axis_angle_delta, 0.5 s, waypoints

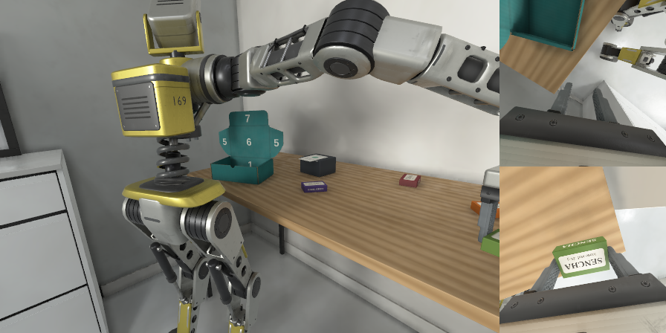R -45 -728 84, -1 -1 -100, -60 -80 1, 83. L 287 201 202, -1 0 -100, -100 0 1, 40. Base. Camera -520 -507 326, 85 46 -25, 46 -89 -6

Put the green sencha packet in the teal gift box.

right position: 9.3 5.9 4.0; rotation: 0.01 -0.02 1.00 11.4; gripper: 8.2
left position: 0.0 0.0 -0.1
base: 0.0 0.0 0.0
